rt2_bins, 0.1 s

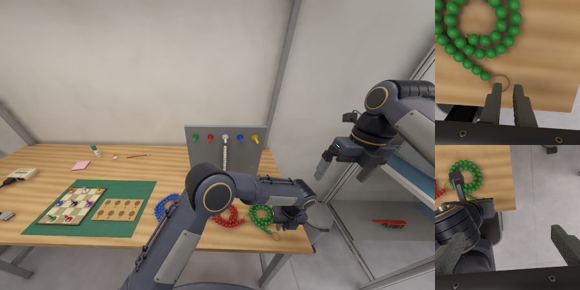R 363 -330 354, 0 0 -100, 0 -100 0, 110. L 351 -236 60, 0 0 -100, 3 -100 0, 14. Base. Camera 59 3 672, 81 5 -59, 6 -100 0

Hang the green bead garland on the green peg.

0 128 128 128 128 128 128 0 123 127 118 128 128 131 222 128 128 128
